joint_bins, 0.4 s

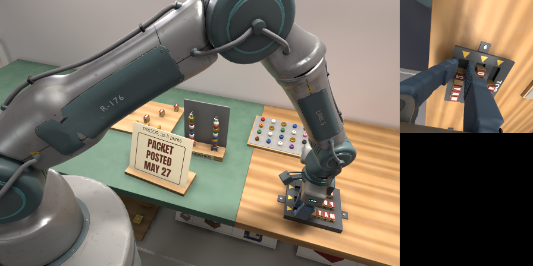R joints 74 55 92 11 31 25, 217 -580 34, 10 -2 -99, 95 -31 10, 19. Torso joints 294. Base. Camera -249 -298 686, 76 0 -65, 2 -100 2

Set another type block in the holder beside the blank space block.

123 133 116 102 142 155 45 128 128 128 128
